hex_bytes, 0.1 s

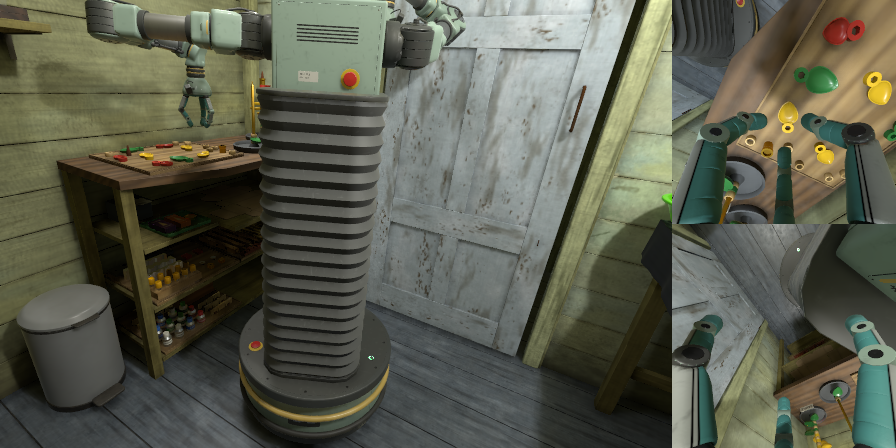R 136 -54 1229, 0 100 0, -100 0 8, 142, tips 0 -82 147, 71 41 147, -71 41 147. L -477 176 1280, 0 100 0, -84 0 -55, 46, tips 0 31 147, 26 -15 147, -27 -15 147. Base. Camera 1117, 2 39 92, 100 -6 0

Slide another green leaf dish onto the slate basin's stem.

80080080080080080000080080080080080080080080080083E8A38D17FC802736AD6800800800800800800800800800800800800
